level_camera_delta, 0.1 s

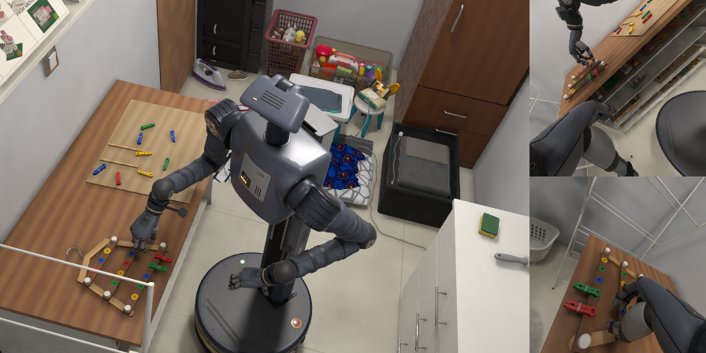R -234 1549 1016, 0 100 -1, -56 -1 -83, 24, tips 15 27 125, 22 66 125, 4 66 125, -12 48 117, -21 39 60. L 128 1587 898, 0 100 0, 94 0 -35, 96, tips 15 12 123, 21 -106 124, 4 -106 125, -13 -107 122, -28 -104 102. Base. Camera 1622, 8 74 66, 99 -11 0

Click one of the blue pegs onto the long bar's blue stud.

R472500544500521500499t500500500i500500500m500500500r500500500l500500500 L500500500 B500500500
